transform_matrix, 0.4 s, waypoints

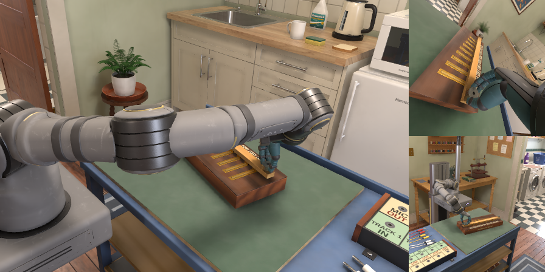R 519 -220 92, -1 -1 -100, 54 84 -1, 19, tips 13 25 104, 20 56 105, 5 55 105. Base. Camera -71 -576 540, 63 60 -49, 71 -70 5
matrix: -0.839 0.544 -0.009 0.519 0.544 0.839 -0.007 -0.220 0.003 -0.011 -1.000 0.092; gripper: 0.019; thumb: 0.013 0.025 0.104; index: 0.020 0.056 0.105; middle: 0.005 0.055 0.105
base: 0.000 0.000 0.000

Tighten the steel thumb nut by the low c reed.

matrix: 0.002 1.000 -0.008 0.518 1.000 -0.002 0.007 -0.217 0.007 -0.008 -1.000 0.090; gripper: 0.004; thumb: 0.015 0.040 0.099; index: 0.019 0.048 0.103; middle: 0.005 0.047 0.102
